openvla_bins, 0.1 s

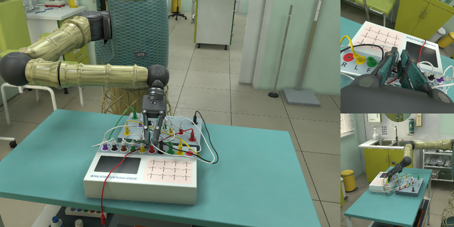R -61 84 970, -6 92 -38, -100 -4 6, 12. Camera 664, 2 -88 -48

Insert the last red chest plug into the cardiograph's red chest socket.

128 130 127 128 128 128 0
